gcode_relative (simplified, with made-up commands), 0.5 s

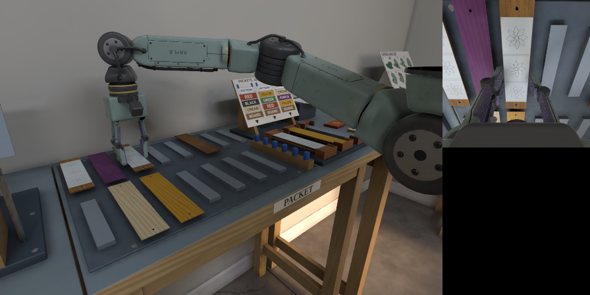R 756 276 23, 0 0 -100, 1 -100 0, 45. Base. Camera 151 440 260, 75 -55 -36, -59 -80 -1

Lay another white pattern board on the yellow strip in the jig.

G91 G1 X-36.1 Y-79.4 Z35.0 A0.0 B0.0 C0.0 S39.4
